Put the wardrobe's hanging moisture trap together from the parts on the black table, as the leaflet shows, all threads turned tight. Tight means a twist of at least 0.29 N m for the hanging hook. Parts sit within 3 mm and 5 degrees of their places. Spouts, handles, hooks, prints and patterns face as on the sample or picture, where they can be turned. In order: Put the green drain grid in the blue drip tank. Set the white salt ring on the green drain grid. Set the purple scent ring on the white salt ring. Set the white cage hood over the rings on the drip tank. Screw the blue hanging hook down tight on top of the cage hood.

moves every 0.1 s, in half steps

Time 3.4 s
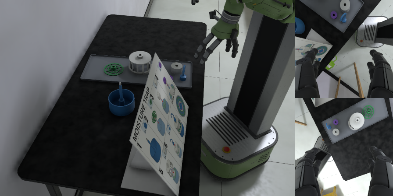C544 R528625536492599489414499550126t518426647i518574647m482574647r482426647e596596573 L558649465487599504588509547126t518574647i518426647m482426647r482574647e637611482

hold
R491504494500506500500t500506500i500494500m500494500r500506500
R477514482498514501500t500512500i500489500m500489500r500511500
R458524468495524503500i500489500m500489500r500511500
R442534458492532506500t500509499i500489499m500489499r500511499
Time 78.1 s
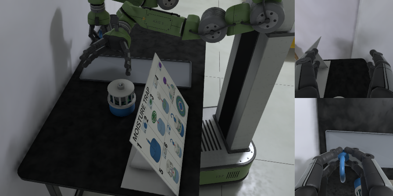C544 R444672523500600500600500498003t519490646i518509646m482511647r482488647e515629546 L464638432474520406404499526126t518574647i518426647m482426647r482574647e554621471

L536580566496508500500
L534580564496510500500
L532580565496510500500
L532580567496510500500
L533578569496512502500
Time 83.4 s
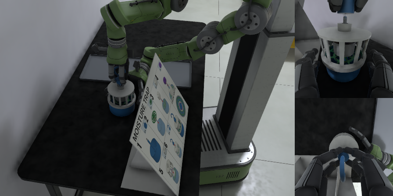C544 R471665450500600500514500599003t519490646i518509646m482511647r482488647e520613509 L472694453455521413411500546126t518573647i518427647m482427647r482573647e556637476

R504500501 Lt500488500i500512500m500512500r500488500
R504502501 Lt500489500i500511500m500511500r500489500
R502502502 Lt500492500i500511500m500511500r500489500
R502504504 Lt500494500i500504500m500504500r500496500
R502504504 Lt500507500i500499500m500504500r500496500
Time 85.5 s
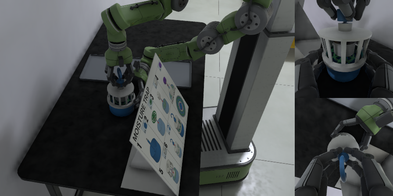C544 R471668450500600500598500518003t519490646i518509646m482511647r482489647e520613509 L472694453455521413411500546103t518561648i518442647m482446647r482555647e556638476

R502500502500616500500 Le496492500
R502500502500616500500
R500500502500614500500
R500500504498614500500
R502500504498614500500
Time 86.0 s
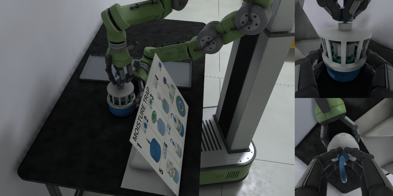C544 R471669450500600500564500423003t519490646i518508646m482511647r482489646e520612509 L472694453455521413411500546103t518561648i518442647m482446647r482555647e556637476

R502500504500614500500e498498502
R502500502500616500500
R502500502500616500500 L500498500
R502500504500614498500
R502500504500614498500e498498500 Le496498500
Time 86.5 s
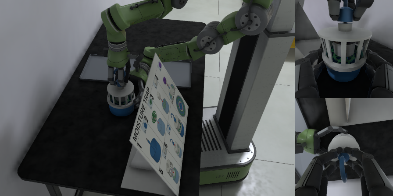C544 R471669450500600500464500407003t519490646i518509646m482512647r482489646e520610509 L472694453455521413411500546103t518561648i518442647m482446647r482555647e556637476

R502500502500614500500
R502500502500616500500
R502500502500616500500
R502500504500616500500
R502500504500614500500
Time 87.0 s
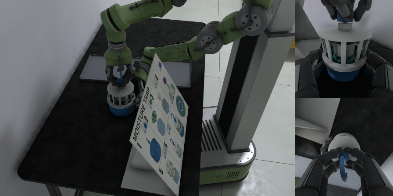C544 R471669450500600500401500487003t519490646i518509646m482512647r482490646e520608509 L472694453455521413411500546103t518561648i518442647m482446647r482555647e556637476

R502500504500614500500e500496502 Le498498500
R502500502500614502500
R502502502500616502500
R502500502498614500500
R502500502498606500500
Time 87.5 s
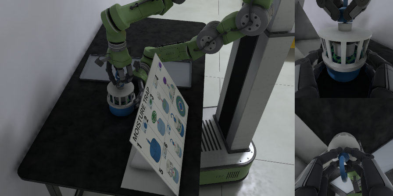C544 R471669450500600500439500579003t519490646i518509646m482511647r482490646e520605509 L472694453455521413411500546103t518561648i518442647m482446647r482555647e556637476

R502500502500568500500
hold
R504500501500504500500
hold
hold
R502500502500498500500i500501500
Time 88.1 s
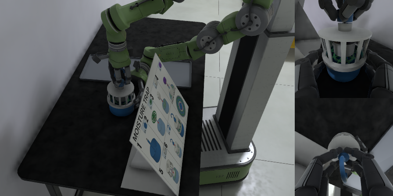C544 R471669450500600500457500590003t519490646i518509646m482511647r482490646e520604509 L472694453455521413411500546103t518561648i518442647m482445647r482555647e556637476

R502500502500494500500t500498500i500503500m500501499r500498500
R502500502500490500500t500494500i500507500m500505499r500494500
R502500502500484500500t500492500i500510501m500507500r500492500
R502500502500464500500t500492500i500510501m500507500r500492500
R502498502498442500500i500507501m500505501
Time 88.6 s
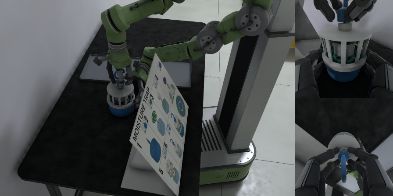C544 R471669450500600500439500579020t519482646i518518647m482518646r482482646e520604509 L472694453455521413411500546103t518561648i518442647m482446647r482555647e556637477

R502496502500414500500t500498500i500503500r500498500
R502498502500392500500i500501500m500501500
R502498502500382500500i500499500
R500498502500380500500
R500498502500380500500
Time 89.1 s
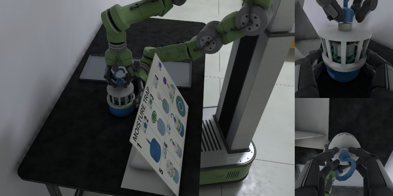C544 R471669450500600500401500490023t519480646i518519647m482519646r482481646e520607509 L472694453455521413411500546103t518561648i518442647m482446647r482555647e556637477

R502498502500380500500
R502498502500380500500
R502498502500380500500
R500498502500380500500
R502498502500380500500
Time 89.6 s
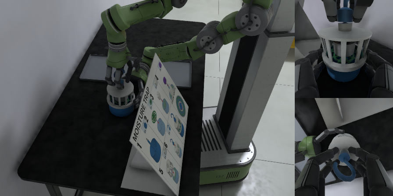C544 R471669450500600500465500406022t519480646i518519647m482519646r482481646e520609509 L472694453455521413411500546103t518561648i518442647m482446647r482555647e556637477

R502498502500380500500
R502498502500380500500
R502498502500380500500
R502498502500380500500
R502498502500380500500
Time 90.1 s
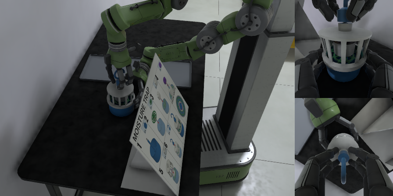C544 R471669449500600500569500427022t519480646i518519647m482519646r482481646e520611509 L472694453455521413411500546103t518561648i518442647m482446647r482555647e556637477

R500498504500380500500
R500500504500380500500
R502498502500380500500
R502498502500380502500
R502498502500380502500
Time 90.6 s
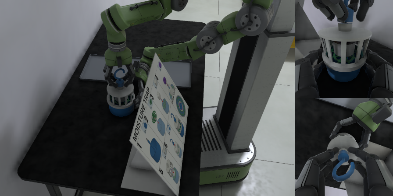C544 R471669450500600500596500529022t519480646i518519647m482519646r482481646e520612509 L472694453455521413411500546103t518561648i518442647m482446647r482555647e556637477

R502500502500380500500
R502498502500380500500
R502498502500380500500
R502498502500388500500
R502498502500428500500
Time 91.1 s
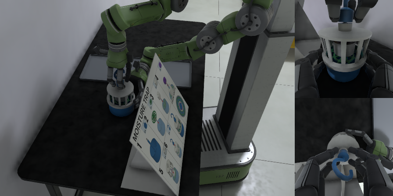C544 R471669450500600500522500597022t519480646i518519647m482519646r482481646e520613509 L472694453455521413411500546103t518561648i518442647m482446647r482555647e556637477

hold
R502498502500496500500
hold
hold
R502498502498502500500t500502500i500497500m500498500r500502500
R502498502498506500500t500504500i500495500m500496500r500504500
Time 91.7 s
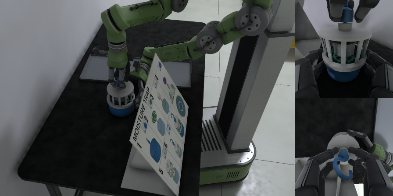C544 R471669450500600500518500598022t519481646i518518647m482519646r482481646e520613509 L472694453455521413411500546103t518561648i518442647m482446647r482555647e556637477

R500498504500510500500t500504500i500495500m500496500
R500498502500516500500t500504500i500495500m500496500r500504500
R502498502500534500500t500504500m500496500r500504500
R502500502500558500500t500504500m500496500r500504500
R502500502500586500500t500503499i500494498m500495499r500504499
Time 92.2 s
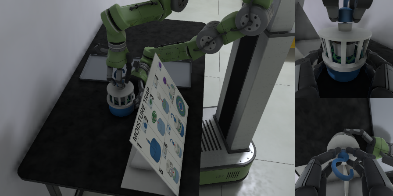C544 R471669450500600500544500590010t519486647i518512647m482513646r482487646e520613509 L472694453455521413411500546103t518561648i518442647m482446647r482555647e556637477

R502498502500608500500t500507497i500488495m500489496r500510496
R502498504500618500500t500512494i500482491m500484492r500516492
R502498502500620500500i500484492m500485493
R502496502500620500500t499511495i500485493r500514494
R502496502500620500500m500486494r500514494
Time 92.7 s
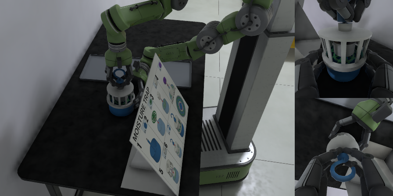C544 R471669450500600500600500506000t519490645i518506644m482507644r482492644e520611509 L472694453455521413411500546103t518561648i518442647m482446647r482555647e556637476

R500496502500620500500i500486493
R502496502500620500500e498492500
R502496504500620500500t500510496i500487493m500487494r500513494
R502496504500620500500t500509496i500488494m500489494r500511495
R502496502500622500500t499508497i500489495m500490495
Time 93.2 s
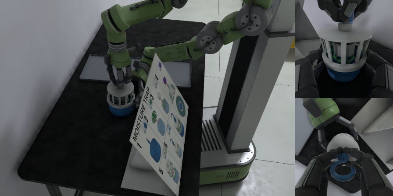C544 R471669450500600500550500413000t519491645i518506645m482507644r482492644e520609509 L472694453455520413411500546103t518561648i518442647m482446647r482555647e556637476

R502498502500622500500t499507497i500491496m500491496r500509496
R502498502500620500500t499506498i500492496m500492497r500508497e498490500
R502498502500620500500i500493497m500493497r500507498
R502498504500620500500t499505498i500494497m500494497r500506498
R502498504500620500500t499504498i500495498m500495498r500505498
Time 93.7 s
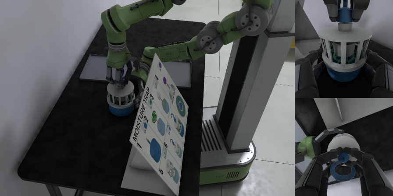C544 R471669450500600500444500417001t519490645i518507645m482508645r482492645e520606509 L472694453455520413411500546103t519561648i518442647m482446647r482555647e556637476

R502498502498620500500t500503499i500497499m500496499r500503499e498490500
R502498502498620500500t500502499i500496499m500497499r500501499
R502498502500620500500t500502500i500496499m500498499r500501500
R504498503500622500500t499501500i500497499m500498499r500499500
R504498501500622500500m500499500e498488500
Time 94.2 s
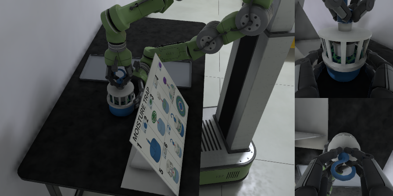C544 R471669450500600500401500514002t519490646i518508646m482509645r482491645e520602509 L472694453455521413411500546103t519561648i518442647m482446647r482555647e556637476

R502498502500620500500t499500499i500498499m500499500r500499500
R502498502500620500500i500499500e498494500
R502498502500612500500t500501500m500499500r500498501
R502498502500570500500t500502500i500498499m500498499r500500501
R504498501500526500500t500504499i500494498m500495498r500504499
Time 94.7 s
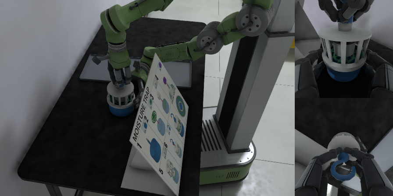C544 R471669450500600500455500589003t519489646i518508646m482509646r482490646e520599509 L472694453455521413411500546103t519561648i518442647m482446647r482555647e556638476

Rt500503499i500495498m500496499r500503499
Rt500502499i500496499m500498499r500501499
R502498502t500501500i500498500m500499500
R502498502498496500500i500499500
R502498502498494500500t500499500i500501500m500501500r500500501
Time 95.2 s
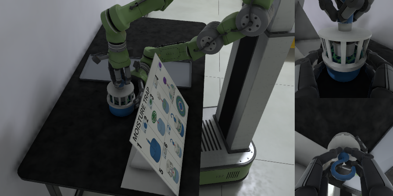C544 R471669450500600500455500590003t519489646i518509647m482509646r482491646e520599509 L472694453455521413411500546103t519561648i518442647m482446647r482555647e556638476

R502498502500492500500m500501500r500499501
R502498502500484500500t500497500i500502500m500502500r500498500
R502500502500464500500t500497500i500503500m500503500r500497500e500512500 Le498498500
R502500504500442500500t500493500i500507500m500507500r500492500
R502498504500414500500t499494500i500509499m500510500r500491500
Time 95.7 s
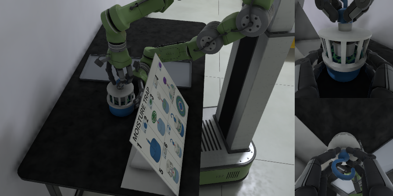C544 R471669450500600500428500569014t519484646i518514647m482514646r482486646e520601509 L472694453455521413411500546103t519561648i518442647m482446647r482555647e556637476

R502498502500394500500i500509499m500507500r500493500
R502498502500384500500i500505500m500504501
R502498502500380500500i500501501 Lt500488501m500522500
R502498502500382500500
R502498502500382500500
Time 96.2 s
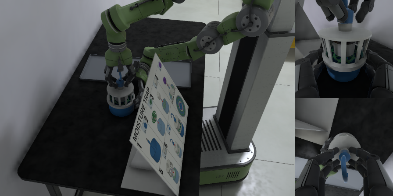C544 R471669450500600500405500469023t518481646i518520647m482519647r482481646e520605509 L472694453455521413411500546103t519561647i518442647m482446647r482555647e556637476

R502498502500380500500
R500498502500380500500
R500500502500382500500
R500498502500382500500
R502498502500380500500
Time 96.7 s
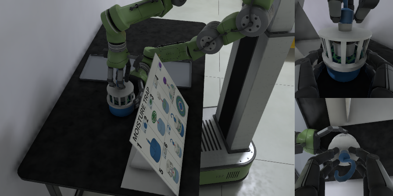C544 R471669450500600500484500401022t518481646i518519647m482519647r482481646e520607509 L472694453455521413411500546103t519561647i518442647m482446647r482555647e556637476

R502498502500380500500
R502498502500380500500
R502498504500382500500
R502498502500382500500
R502500502500380500500
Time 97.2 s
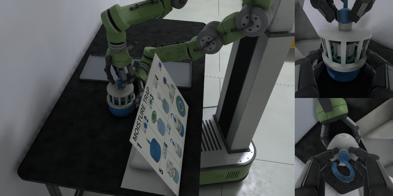C544 R471669450500600500581500442022t518481646i518519647m482519647r482481646e520610509 L472694453455521413411500546103t519561647i518442647m482446647r482555647e556637476

R502498502500382500500
R502498502500382500500
R502498502500382500500
R502498502500380500500
R502498502500380500500
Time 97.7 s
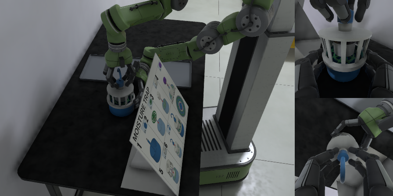C544 R471669450500600500589500546022t518481646i518519647m482519647r482481646e520612509 L472694453455521413411500546103t519561647i518442647m482446647r482555647e556637476

R500498502498380500500
R500498502498382500500
R502498504500390500500
R502500504500430500500
R502498502
